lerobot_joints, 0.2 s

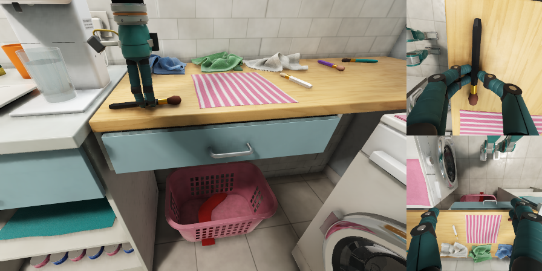R joints 94 80 -50 114 116 -110 -28, 355 -259 1167, 0 0 -100, 0 100 0, 126, tips 0 -75 146, 12 74 147, -12 74 147. L joints 95 18 -86 40 -82 80 40, 592 38 901, 1 0 -100, 100 0 1, 10, tips 0 14 145, 12 -13 147, -12 -13 147. Torso joints 487. Base. Head -11 35. Camera 195 -17 1061, 80 -16 -57, -19 -98 0
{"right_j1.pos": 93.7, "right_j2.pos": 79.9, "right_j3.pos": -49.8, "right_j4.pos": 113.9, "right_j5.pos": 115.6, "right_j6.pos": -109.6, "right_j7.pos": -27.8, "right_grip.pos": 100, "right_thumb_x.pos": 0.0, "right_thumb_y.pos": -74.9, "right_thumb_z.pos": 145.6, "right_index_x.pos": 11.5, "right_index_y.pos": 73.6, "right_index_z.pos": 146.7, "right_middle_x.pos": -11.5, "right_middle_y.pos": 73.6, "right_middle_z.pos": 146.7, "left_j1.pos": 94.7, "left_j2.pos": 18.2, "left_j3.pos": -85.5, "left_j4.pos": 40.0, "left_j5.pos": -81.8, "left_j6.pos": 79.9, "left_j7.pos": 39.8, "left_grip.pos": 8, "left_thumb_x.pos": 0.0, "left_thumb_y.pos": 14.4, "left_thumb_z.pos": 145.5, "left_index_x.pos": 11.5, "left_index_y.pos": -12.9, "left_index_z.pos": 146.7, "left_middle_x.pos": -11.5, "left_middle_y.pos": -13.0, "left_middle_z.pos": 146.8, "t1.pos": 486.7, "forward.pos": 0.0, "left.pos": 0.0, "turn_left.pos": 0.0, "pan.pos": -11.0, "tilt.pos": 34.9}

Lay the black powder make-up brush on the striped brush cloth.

{"right_j1.pos": 93.7, "right_j2.pos": 79.9, "right_j3.pos": -49.8, "right_j4.pos": 113.9, "right_j5.pos": 115.6, "right_j6.pos": -109.6, "right_j7.pos": -27.8, "right_grip.pos": 100, "right_thumb_x.pos": 0.0, "right_thumb_y.pos": -74.9, "right_thumb_z.pos": 145.6, "right_index_x.pos": 11.5, "right_index_y.pos": 73.6, "right_index_z.pos": 146.8, "right_middle_x.pos": -11.5, "right_middle_y.pos": 73.6, "right_middle_z.pos": 146.8, "left_j1.pos": 94.7, "left_j2.pos": 18.2, "left_j3.pos": -85.5, "left_j4.pos": 40.0, "left_j5.pos": -81.8, "left_j6.pos": 79.9, "left_j7.pos": 39.8, "left_grip.pos": 0, "left_thumb_x.pos": 0.0, "left_thumb_y.pos": 2.6, "left_thumb_z.pos": 141.2, "left_index_x.pos": 11.5, "left_index_y.pos": -3.6, "left_index_z.pos": 143.7, "left_middle_x.pos": -11.5, "left_middle_y.pos": -3.7, "left_middle_z.pos": 143.7, "t1.pos": 486.7, "forward.pos": 0.0, "left.pos": 0.0, "turn_left.pos": 0.0, "pan.pos": -11.0, "tilt.pos": 34.9}
